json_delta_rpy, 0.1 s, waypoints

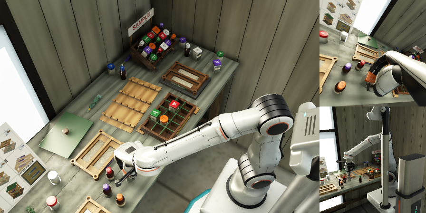R 501 238 122, 0 0 -100, 93 -37 0, 35, tips 22 39 176, 34 95 178, 9 95 178, -14 59 81, -31 59 73. Base. Camera 60 653 1288, 35 -52 -78, -83 -55 -1

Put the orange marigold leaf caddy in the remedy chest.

{"arm": {"position": {"x": 0.5, "y": -1.4, "z": 10.1}, "grip": 0.15, "thumb": {"thumb_x": 1.1, "thumb_y": 16.1, "thumb_z": -4.4}, "index": {"index_x": -1.0, "index_y": -8.2, "index_z": -1.9}, "middle": {"middle_x": -0.6, "middle_y": -8.2, "middle_z": -2.7}, "ring": {"ring_x": -0.2, "ring_y": 2.3, "ring_z": -1.2}, "little": {"little_x": 0.8, "little_y": -0.7, "little_z": 1.0}}, "base": {"forward": 0.0, "left": 0.4, "turn_left": 0.0}}
